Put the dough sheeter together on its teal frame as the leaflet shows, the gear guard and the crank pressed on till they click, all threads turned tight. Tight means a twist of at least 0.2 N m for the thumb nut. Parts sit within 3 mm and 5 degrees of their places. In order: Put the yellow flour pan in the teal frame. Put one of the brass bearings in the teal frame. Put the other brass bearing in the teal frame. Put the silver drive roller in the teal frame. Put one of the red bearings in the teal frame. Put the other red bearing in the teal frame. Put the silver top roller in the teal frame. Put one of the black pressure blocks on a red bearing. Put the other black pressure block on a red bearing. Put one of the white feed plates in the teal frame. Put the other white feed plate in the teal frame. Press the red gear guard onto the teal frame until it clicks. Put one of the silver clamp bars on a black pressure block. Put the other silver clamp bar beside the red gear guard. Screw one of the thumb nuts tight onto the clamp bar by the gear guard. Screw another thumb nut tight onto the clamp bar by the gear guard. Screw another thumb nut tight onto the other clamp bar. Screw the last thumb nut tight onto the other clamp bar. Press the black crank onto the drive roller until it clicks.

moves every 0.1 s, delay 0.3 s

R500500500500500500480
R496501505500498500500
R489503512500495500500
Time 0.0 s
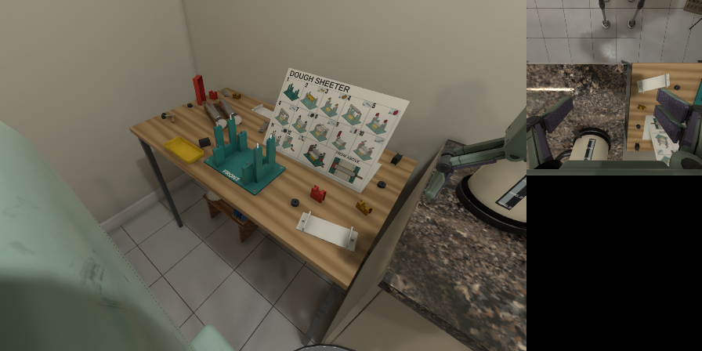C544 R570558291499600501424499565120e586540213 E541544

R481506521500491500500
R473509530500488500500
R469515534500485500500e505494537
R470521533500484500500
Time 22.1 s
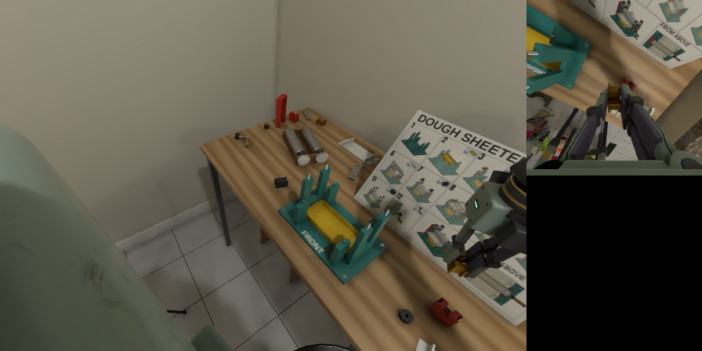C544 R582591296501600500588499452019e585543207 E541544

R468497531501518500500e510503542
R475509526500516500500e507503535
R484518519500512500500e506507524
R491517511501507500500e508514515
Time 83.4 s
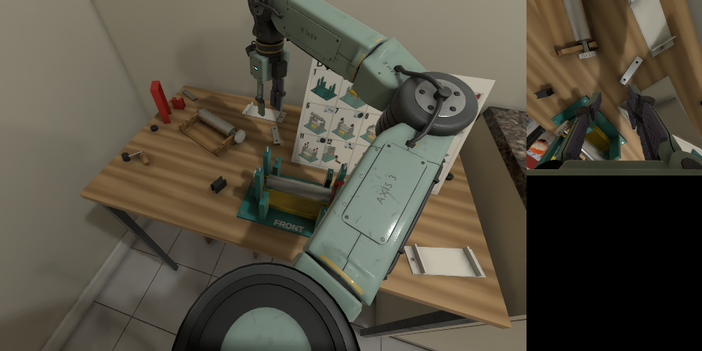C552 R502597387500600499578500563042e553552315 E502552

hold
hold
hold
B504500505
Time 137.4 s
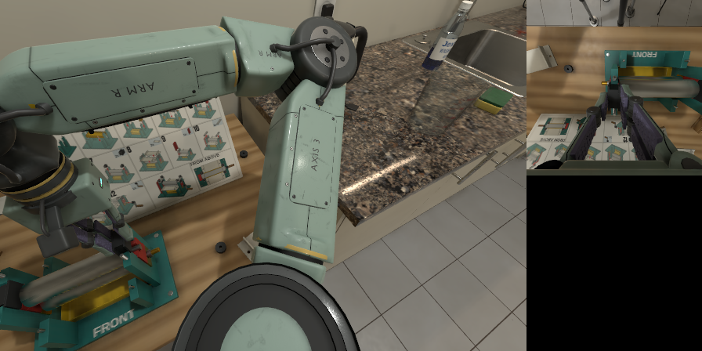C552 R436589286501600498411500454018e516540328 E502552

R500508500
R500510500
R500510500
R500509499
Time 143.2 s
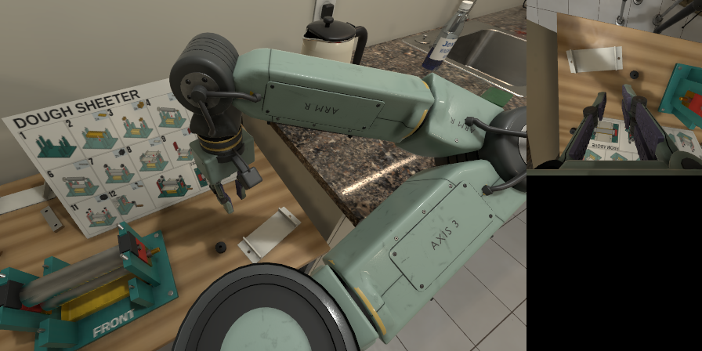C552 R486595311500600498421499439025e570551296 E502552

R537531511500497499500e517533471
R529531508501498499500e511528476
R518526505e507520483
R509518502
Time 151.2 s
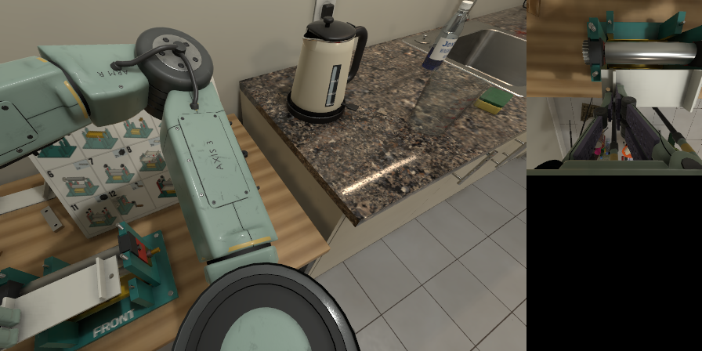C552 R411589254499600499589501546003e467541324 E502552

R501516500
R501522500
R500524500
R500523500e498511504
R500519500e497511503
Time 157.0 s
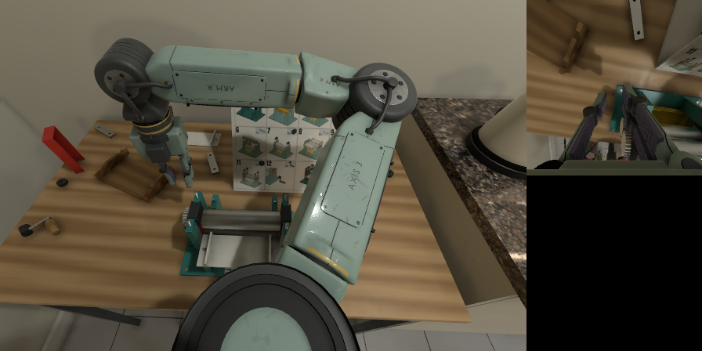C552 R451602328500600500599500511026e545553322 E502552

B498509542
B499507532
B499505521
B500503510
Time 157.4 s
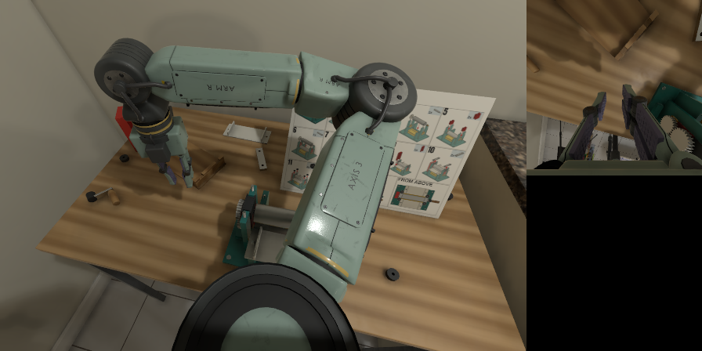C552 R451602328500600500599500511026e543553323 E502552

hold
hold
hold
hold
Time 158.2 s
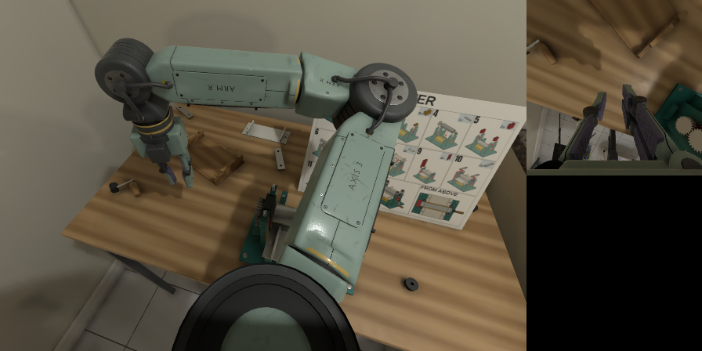C552 R451602328499600500599501511026e541553323 E502552

R523502547500509500500
R524503547500508500500
R524503548501509500500
R524504548501509499500e503507500
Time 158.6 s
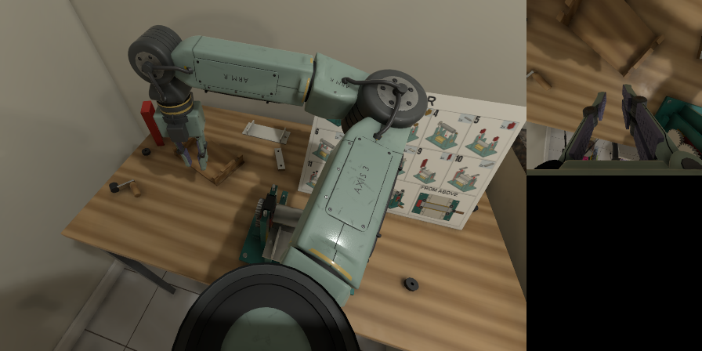C552 R458603344499600499600501501026e544554322 E502552

R524504548501509499500
R523505548501509500500
R523505547501508500500
R523506548501508500500
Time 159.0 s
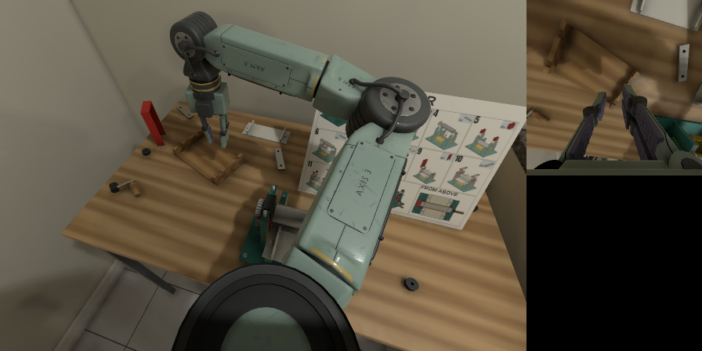C552 R469605365499600499599500487026e546557321 E502552

R522508547501508500500
R521511545501508500500
R518516538501506499500
R513520527501504499500
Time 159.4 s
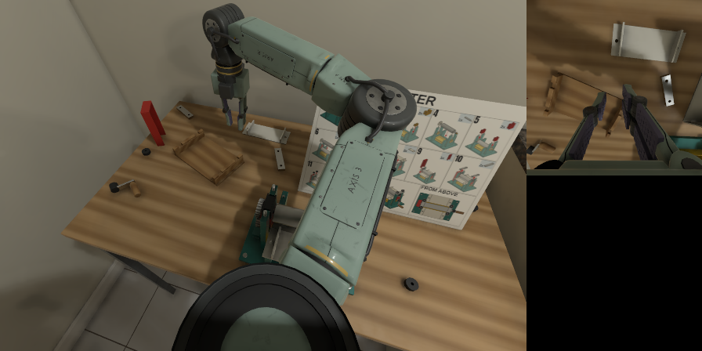C552 R479608386499600499597501475026e544559323 E502552

R507517516
R503512507
R500508503
R499505501
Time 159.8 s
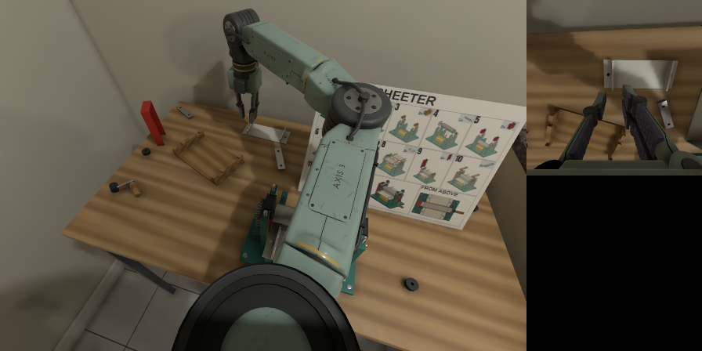C552 R487615401500600498594500466026e538562327 E502552

hold
hold
hold
R500500500
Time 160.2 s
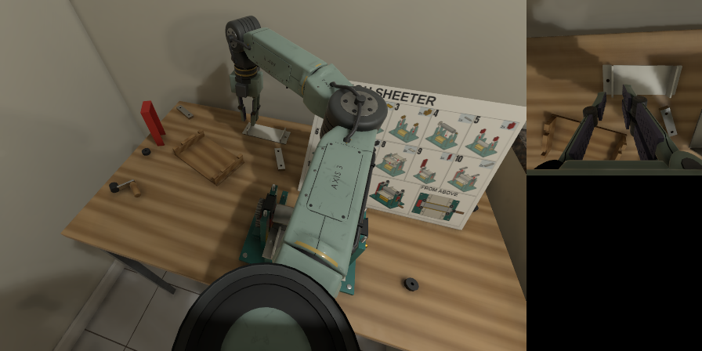C552 R487618402500600499594500467026e537564328 E502552

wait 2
R500508501
R499516502500501501500
R498521502
R499521501
R499516501
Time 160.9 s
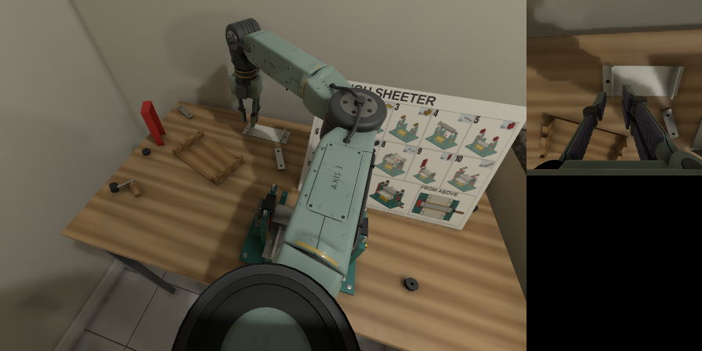C552 R487620402500600499594500466026e537565328 E502552

R500510501501500500474
R500506500
R500503500500500500500
R500501500
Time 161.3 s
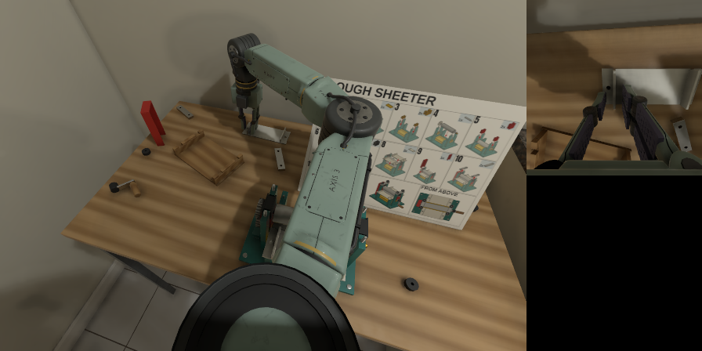C552 R486628403499600499594501466026e537569328 E502552

hold
hold
hold
hold
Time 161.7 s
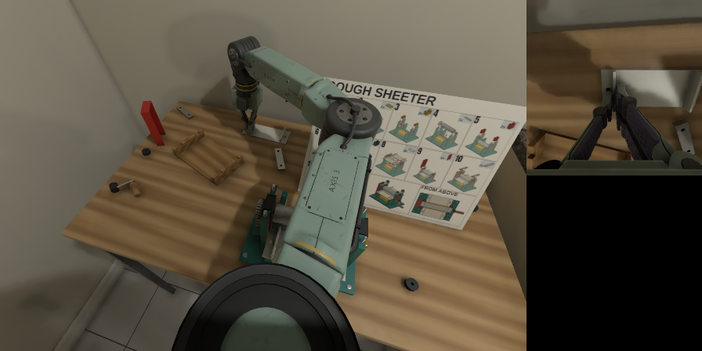C552 R486629403499600500594501466004e538570328 E502552

hold
R501490498500498500500
R502478495500495500500
R505470490500489500500
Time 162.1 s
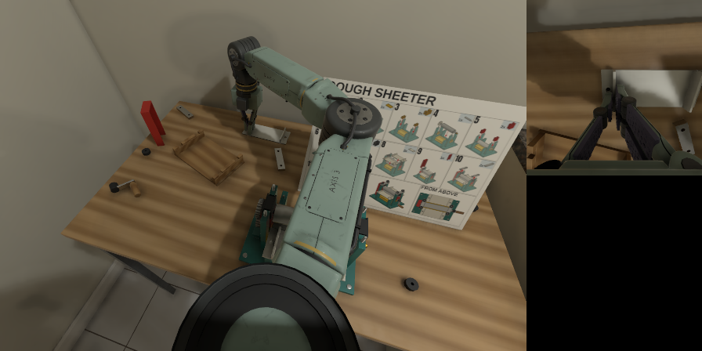C552 R486630403499600500594501466003e538570328 E502552

R508466485500484500500
R509467482499482500500
R508468482499481500500
R508470482499481499500
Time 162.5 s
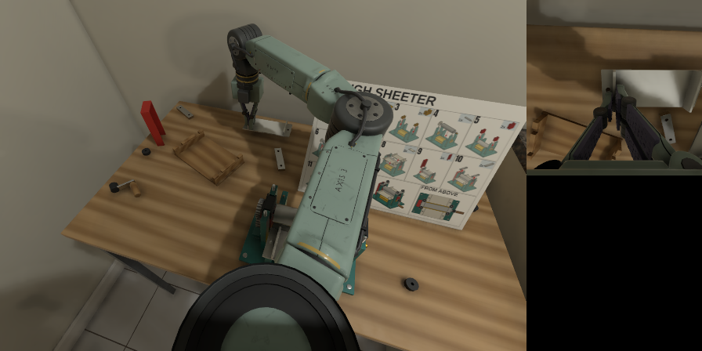C552 R488620400499600500597501477003e540566327 E502552

R508473482499481499500
R509474482500481500500
R510476481500481500500
R509479481499481500500e512483486
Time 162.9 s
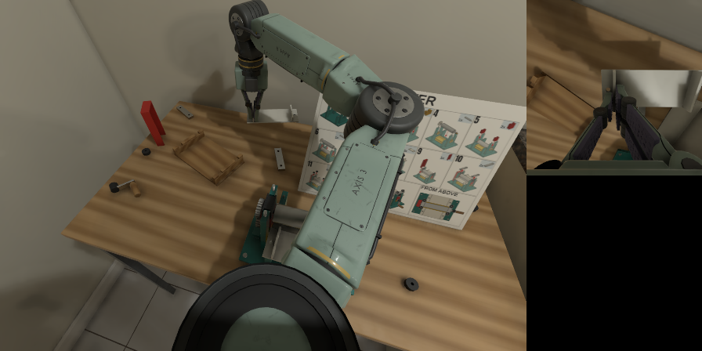C552 R492606392500600500600500506003e546559322 E502552

R509482482499482500500e511483486
R510483481499481500500
R510486481499481500500
R510488481499481500500
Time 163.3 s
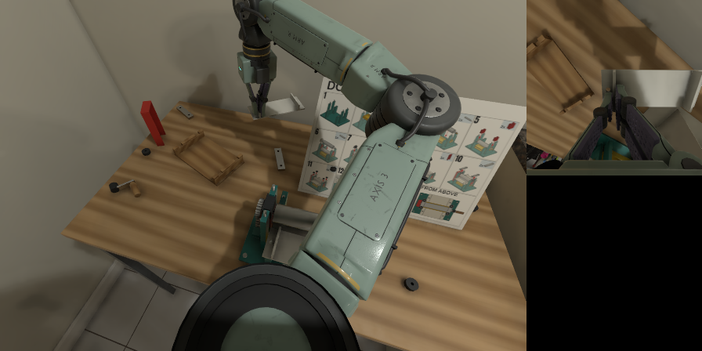C552 R496596383499600500594500535003e552553316 E502552

R510489481499482500500
R511491481500482500500e514497485
R511493480500481500500e513488481
R511493480499481500500e513490481
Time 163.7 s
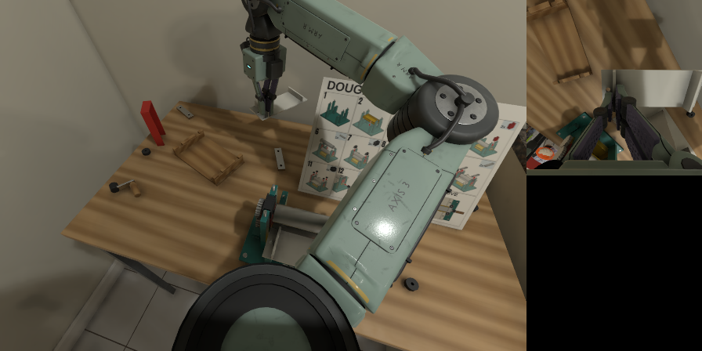C552 R500590375499600500580501560003e558550310 E502552

R512493480499482500500e513498484
R512493480500481500500
R512493480500481500500
R512492480499481500500e510491481
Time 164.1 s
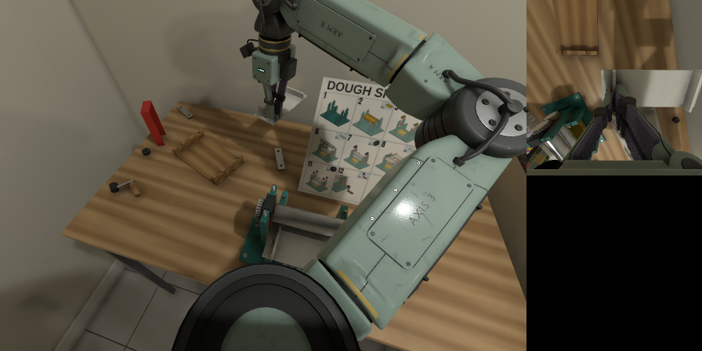C552 R505586366499600500559501581003e564547302 E502552

R513492480499482500500e509488479
R513492480500482500500e510496482
R513492481500481500500e510501484
R514491481499481500500e509493479
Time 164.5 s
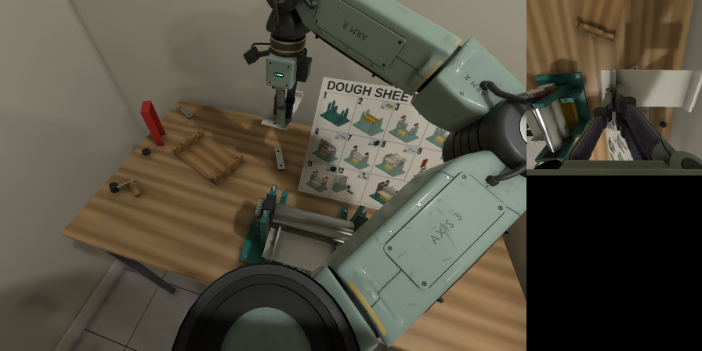C552 R510583357499600500533500594003e569546294 E502552

R514490480499482500500e508491477
R514489479500482500500e509498479
R515490480500481500500e508497478
R515491480499481500500e506493477
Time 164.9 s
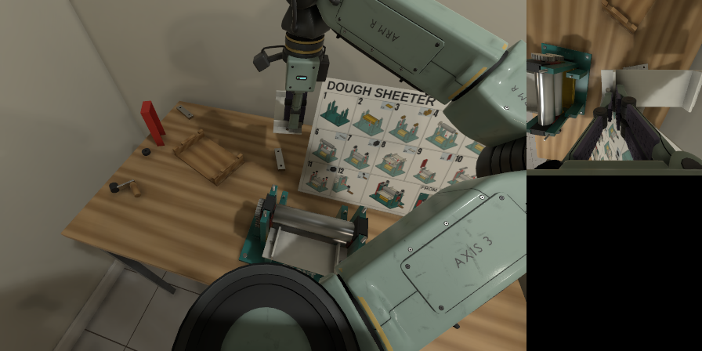C552 R516579348499600500505500600003e574544285 E502552

R514491481499481500500e507498480
R514492481500481500500e507502481
R514494482500482500500e505497477
R513496482499482500500e504495476
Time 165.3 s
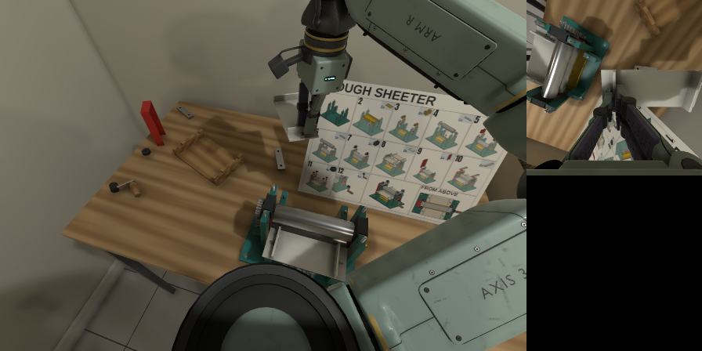C552 R523575339499600500476500597003e578542275 E502552

R513497482499482500500e503494475
R513499482500481500500e505501478
R512501483500481500500e505503479
R512504484499482500500e503501478
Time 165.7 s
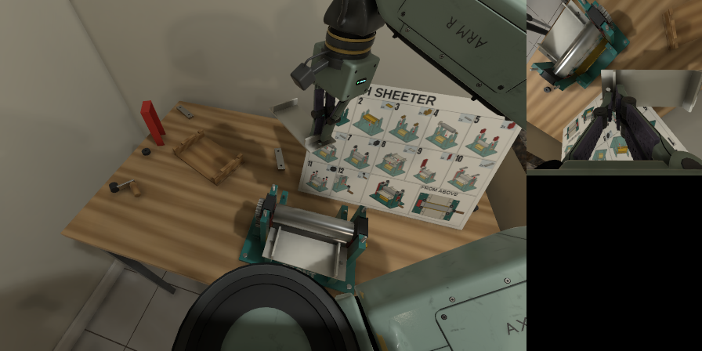C552 R529572331499600500449500586003e580542265 E502552

R512505484499482500500e502500476
R512507484500481500500e502502476
R512510485500481500500e502502475
R511513485500481500500e502504476
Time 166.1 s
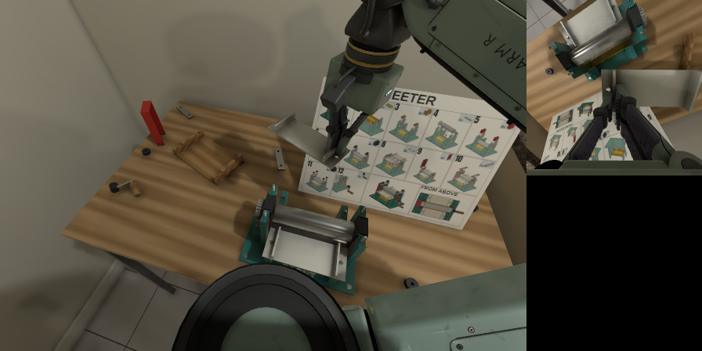C552 R534573323499600500427500568003e582542255 E502552

R511516486500482500500e501504476
R510521487500484501500e500505476
R508525489499487501500e503512483
R504520494500493500500
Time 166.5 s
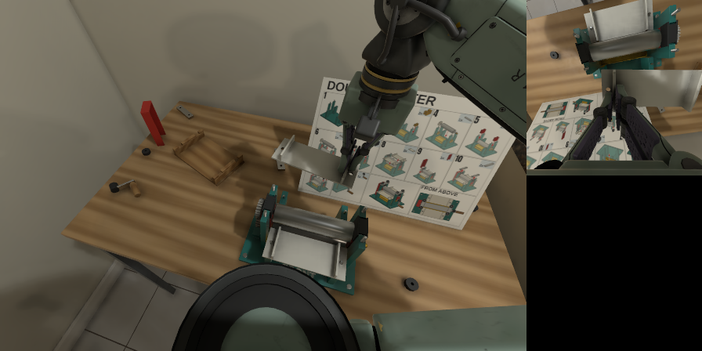C552 R539578317500600500410500544003e583543244 E502552

R502514498500497500500
R501509499
R500505500
hold
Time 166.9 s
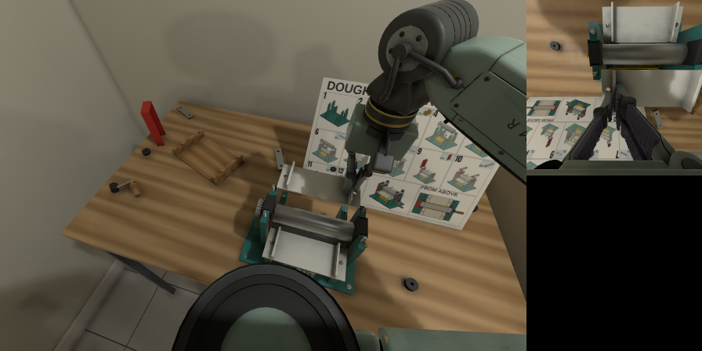C552 R542587313499600500404499529003e584548236 E502552

hold
hold
hold
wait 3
R501508500
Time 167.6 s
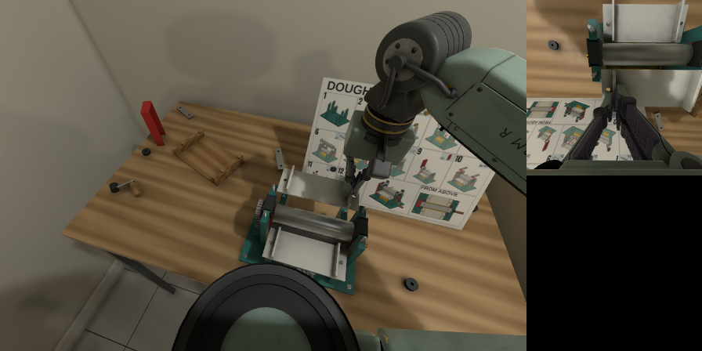C552 R542589313499600500404499529003e585549236 E502552

R501516501499500499500
R500522500
R500523500
R500522500
R500519500
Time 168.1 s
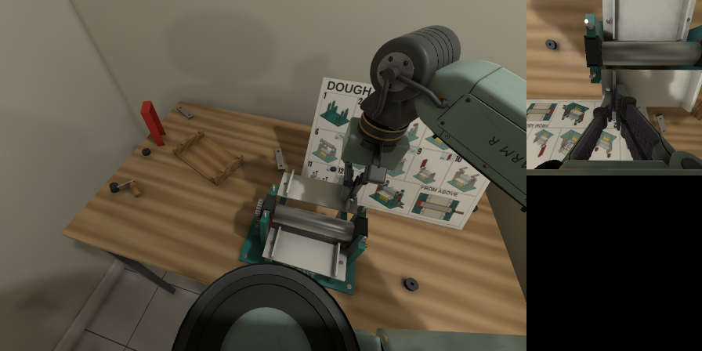C552 R542594313500600499404500529003e585551237 E502552

R500514500e501504497
R500510500
R500508500
R500507499
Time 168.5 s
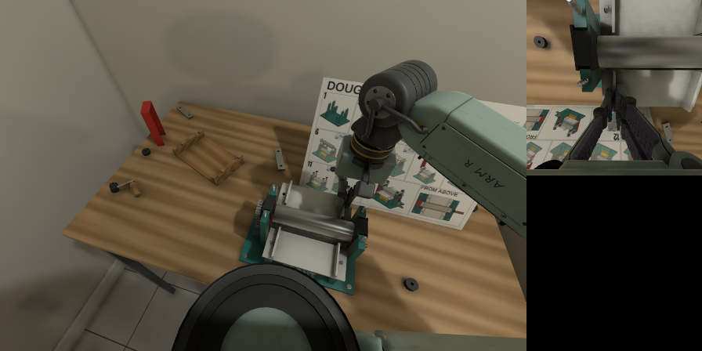C552 R542604313500600498404501529003e586556237 E502552

R500504499
hold
hold
hold
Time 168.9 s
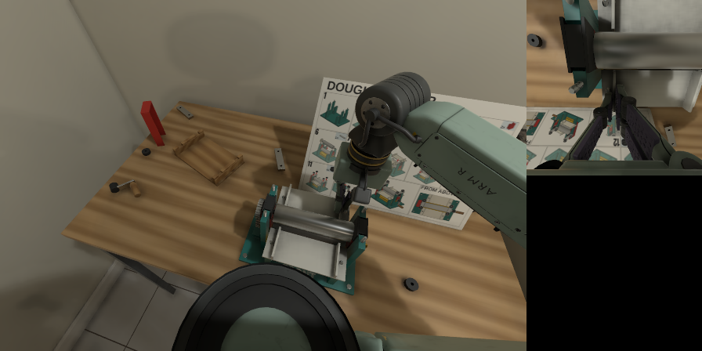C552 R542607313500600499404500529003e586557236 E502552

R500501499500500500510
R500501499500500500507
hold
hold
hold
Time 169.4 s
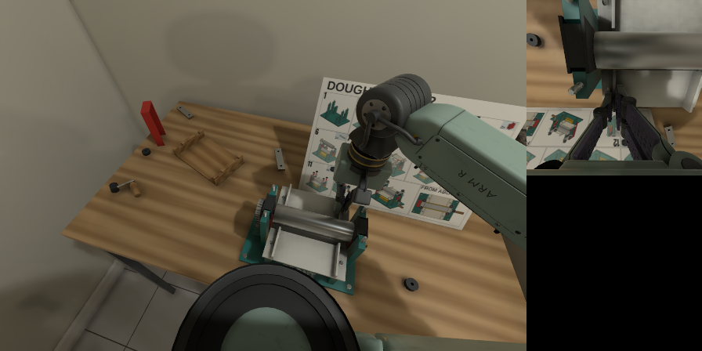C552 R542607313500600500404500529005e587557236 E502552

hold
R500494500
R499484500
R491474505499502500500
R479470513499505500500
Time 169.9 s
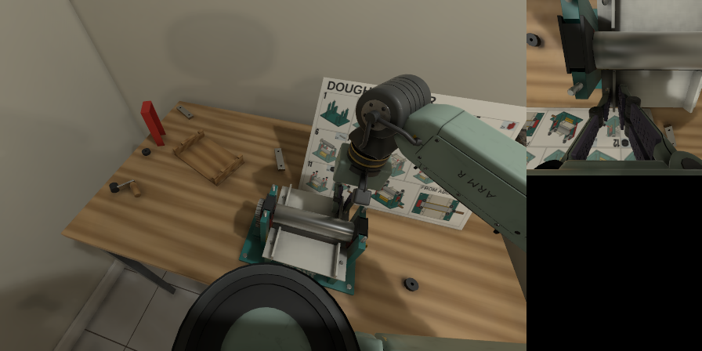C552 R542607313500600500404500529013e587557236 E502552

R469472520500507500540
R461477524500509500540e489468541
R458484526500510500540e486471545
R456488528501510500540e487486553
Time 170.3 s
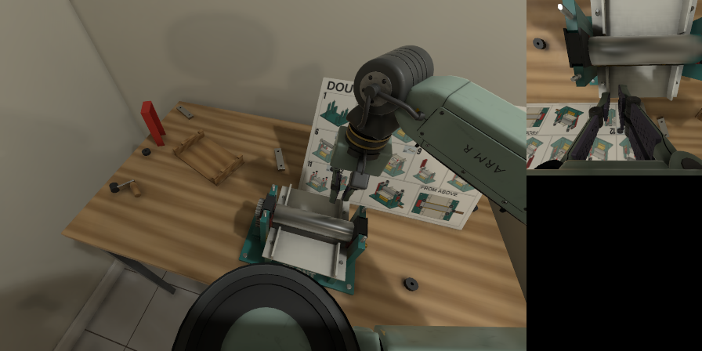C552 R538597316500600499405500532013e585551241 E502552

R456491527501510500540e487494553
R456492527501511500540e484499555
R455493527501511500534e480498553
R456495527501510501500e477502551
